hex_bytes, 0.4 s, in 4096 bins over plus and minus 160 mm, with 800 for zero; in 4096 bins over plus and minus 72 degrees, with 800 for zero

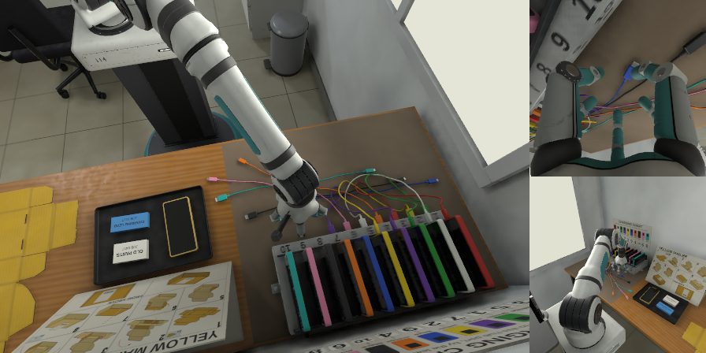R 77 722 202, 11 99 5, -9 -4 99, 73, tips 0 -44 147, 42 -14 146, 26 36 146, -26 36 146, -42 -14 146. Base. Camera 1599, -2 92 39, 100 2 0

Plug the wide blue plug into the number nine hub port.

8138208457F58037BA88A800800800800800800800800800800800800800800800800800800
